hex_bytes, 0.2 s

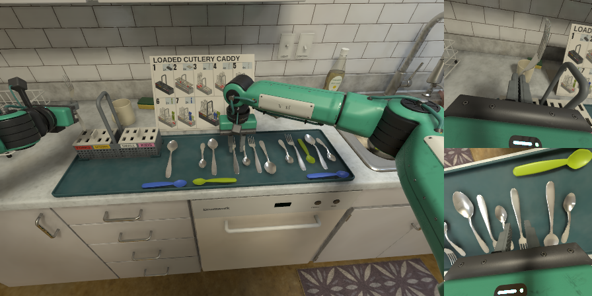R 48 464 526, 0 100 0, -100 0 -8, 25. L -468 331 571, -3 27 96, 100 4 2, 2. Base. Head -3 41. Camera 1446, 0 66 75, 100 0 0

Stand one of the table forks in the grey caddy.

800800800800800800C627BA7F38F6800800800FFF800800800800800
